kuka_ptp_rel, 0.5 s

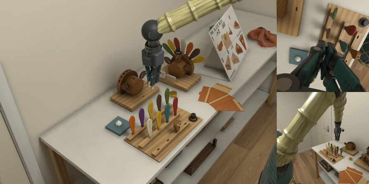R joints 149 29 26 103 -41 -65 133, 721 -243 218, -1 1 -100, -98 19 1, 4. Torso joints 465. Base. Camera 201 707 966, 43 -68 -60, -86 -51 -4

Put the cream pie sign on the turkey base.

PTP_REL {A1 -9.70, A2 1.54, A3 -1.48, A4 -10.30, A5 -2.50, A6 1.43, A7 -7.19}
GRIP(0.0)
SET_torso({t1 1.2})
